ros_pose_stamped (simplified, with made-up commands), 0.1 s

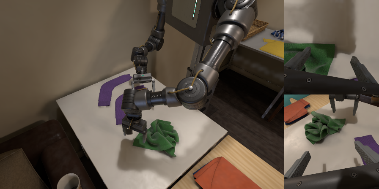R 374 57 934, 24 78 -58, 96 -29 0, 110. L 525 267 867, 5 8 -100, 64 -76 -3, 99. Base. Camera 702 740 1627, -31 -67 -68, -91 42 0
right_pose: {position: {x: 0.3740, y: 0.0568, z: 0.9343}, orientation: {x: -0.711, y: -0.531, z: -0.370, w: 0.274}}
right_gripper: {position: 0.1100}
left_pose: {position: {x: 0.5252, y: 0.2671, z: 0.8672}, orientation: {x: -0.938, y: -0.342, z: -0.037, w: 0.032}}
left_gripper: {position: 0.0988}
base: {forward: 0.0000, left: 0.0000, turn_left: 0.000}

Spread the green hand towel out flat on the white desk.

right_pose: {position: {x: 0.3741, y: 0.0568, z: 0.9344}, orientation: {x: -0.711, y: -0.532, z: -0.371, w: 0.274}}
left_pose: {position: {x: 0.5267, y: 0.2677, z: 0.8560}, orientation: {x: -0.931, y: -0.363, z: -0.036, w: 0.032}}
left_gripper: {position: 0.0760}
base: {forward: 0.0000, left: 0.0000, turn_left: -0.001}
